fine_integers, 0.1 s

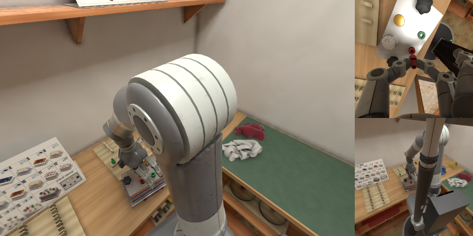R 404 51 1078, -7 -5 -100, -88 -47 9, 5, tips 0 -17 175, 30 95 176, 0 12 177, -30 94 176. Base. Head -35 41. Camera 10 110 1719, 62 -43 -66, -57 -82 0
40383,5095,107849,26297,-15734,-601,549,0,-1690,17473,3034,9497,17602,0,1189,17700,-3034,9449,17602,0,0,0,-6044,7200

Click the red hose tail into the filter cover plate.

40338,5023,107783,26287,-15757,-622,0,0,29,16688,3034,9462,17617,0,-1473,16314,-3034,9440,17610,2,0,0,-6034,7202
